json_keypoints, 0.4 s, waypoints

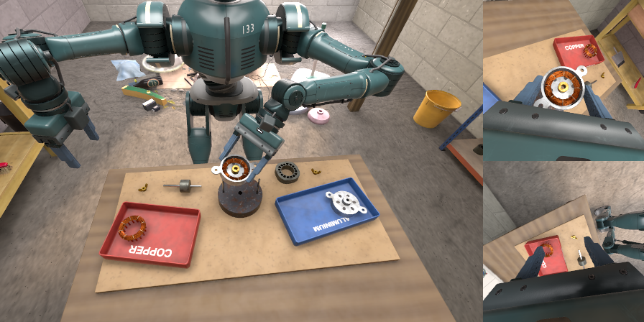R 432 -358 224, 0 0 -100, -98 20 0, 77. L 481 -2 182, 40 -58 -71, -69 -70 19, 78. Base. Camera 833 -47 633, -63 10 -77, 11 99 4
{"right": {"points": [432.5, -357.1, 344.4, 479.6, -367.4, 224.3, 384.3, -347.8, 224.6]}, "left": {"points": [433.2, 68.3, 267.0, 447.3, -35.9, 191.4, 514.9, 32.4, 173.1]}, "base": [0.0, 0.0, 0.000]}

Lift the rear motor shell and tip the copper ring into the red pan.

{"right": {"points": [432.9, -357.2, 343.7, 480.0, -367.5, 223.6, 384.7, -347.8, 223.9]}, "left": {"points": [448.1, 16.5, 270.7, 503.2, -81.3, 209.6, 511.4, -7.6, 162.3]}}
